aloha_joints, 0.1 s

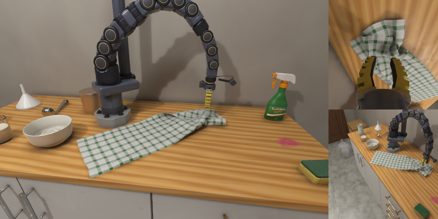R joints -46 17 -8 22 16 13 10, 267 356 991, -1 0 -100, 59 -80 0, 35. Camera 713 -247 1297, -71 55 -43, 61 79 0
[-0.797, 0.304, -0.140, 0.386, 0.278, 0.229, 0.168, 0.39]

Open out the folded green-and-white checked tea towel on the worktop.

[-0.804, 0.310, -0.126, 0.381, 0.245, 0.229, 0.059, 0.37]
